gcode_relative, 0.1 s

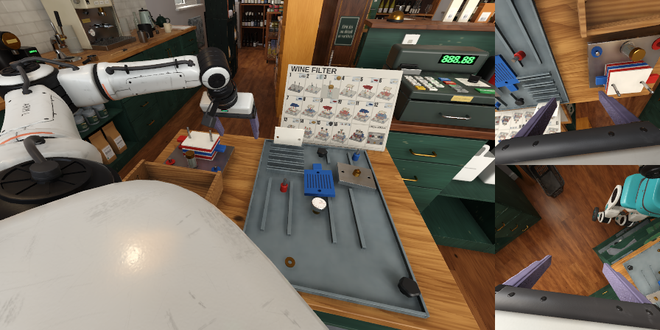R 360 -421 419, 0 0 -100, 0 100 0, 128. L 425 537 150, 40 28 -87, -65 76 -5, 104. Base. Head 54 41. Camera 119 68 504, 44 61 -66, 81 -59 0

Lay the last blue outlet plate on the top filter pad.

T2 G91 G1 X14.1 Y-21.4 Z-6.4 A-2.2 B1.7 C-0.1 S103.9
